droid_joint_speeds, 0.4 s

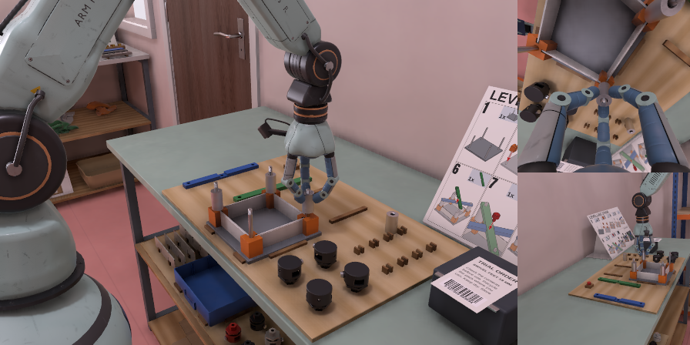R joints 16 24 109 5 39 -4, 426 -124 100, -1 1 -100, 96 -27 -2, 18, tips 0 -16 146, 15 8 146, -15 8 146. Torso joints 244. Base. Camera -223 -582 517, 67 60 -42, 66 -75 -3

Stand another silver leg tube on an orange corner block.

[0.00, 0.05, 0.00, 0.00, -0.04, 0.00, 0.98, 0.000, -0.012, 0.003, 0.013, 0.009, 0.007, -0.014, 0.009, 0.007, 0.000, 0.000, 0.000, 0.000]
